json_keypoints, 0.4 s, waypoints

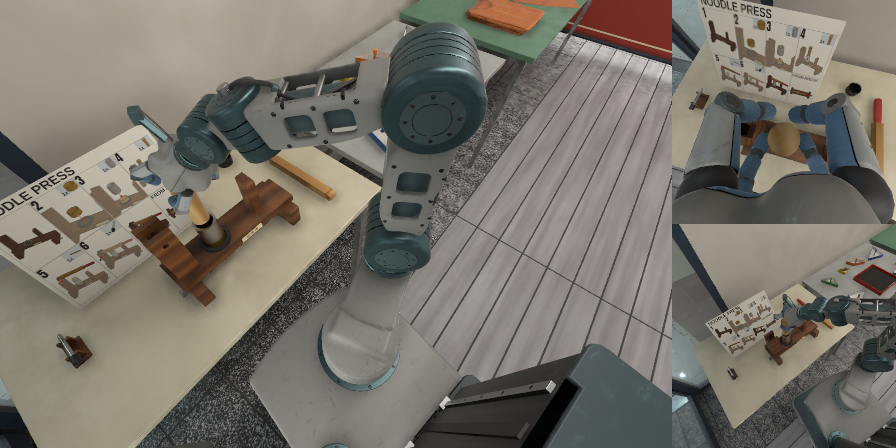R 524 94 325, 63 28 -72, -17 -86 -49, 49, tips 0 -27 153, 21 0 151, 0 41 157, -41 0 157. Base. Camera -7 117 791, 41 -36 -83, -66 -75 0
{"arm": {"points": [448.3, 60.4, 411.7, 530.2, 123.8, 342.1, 518.5, 65.0, 308.6], "thumb": [0.0, -27.0, 153.4], "index": [21.4, 0.0, 150.8], "middle": [0.0, 40.7, 157.1], "ring": [-40.7, 0.0, 156.8]}, "base": [0.0, 0.0, 0.000]}

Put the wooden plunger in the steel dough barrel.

{"arm": {"points": [450.0, 57.4, 366.3, 529.9, 115.2, 292.8, 520.5, 69.1, 266.1], "thumb": [0.0, -27.2, 152.6], "index": [21.5, 0.0, 150.8], "middle": [0.0, 20.6, 150.4], "ring": [-19.8, 0.0, 149.5]}}
